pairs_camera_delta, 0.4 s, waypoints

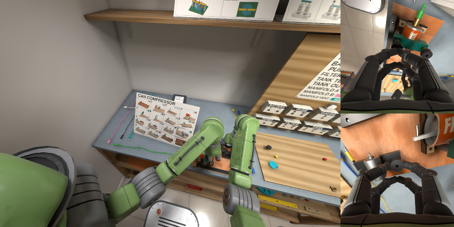R 346 217 722, 0 67 74, -89 -33 30, 21, tips 18 -18 146, 18 19 146, -18 5 142, -18 -6 142. L 221 219 622, 26 64 72, 0 -75 67, 0, tips 18 4 145, 18 -5 146, -18 -5 146, -18 5 146. Base. Camera 750, 0 -67 -74

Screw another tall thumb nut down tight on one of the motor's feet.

R: position x=-5 y=-2 z=+2 rotation rx=+0.0 ry=-12.2 rz=-13.4 grip=+5 thumb thumb_x=+0 thumb_y=-3 thumb_z=+0 index index_x=+0 index_y=+3 index_z=+0 middle middle_x=+0 middle_y=+3 middle_z=+0 ring ring_x=+0 ring_y=-3 ring_z=+0 | L: position x=-1 y=+8 z=+8 rotation rx=-0.5 ry=+0.0 rz=+0.0 thumb thumb_x=+0 thumb_y=-17 thumb_z=-8 index index_x=+0 index_y=+27 index_z=-14 middle middle_x=+0 middle_y=+24 middle_z=-14 ring ring_x=+0 ring_y=-24 ring_z=-14
